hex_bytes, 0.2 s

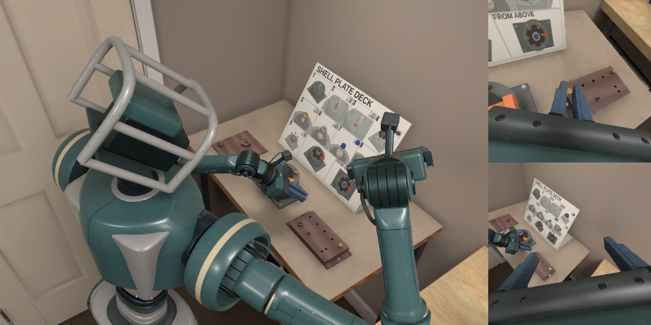R 272 533 581, 33 49 81, 91 -38 -13, 110. L 169 935 855, 78 62 -4, -5 0 -100, 10. Base. Camera 1037, 0 68 73, 100 1 0

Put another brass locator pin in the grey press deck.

8008008008008008000007476526968897F7791FFD800800800
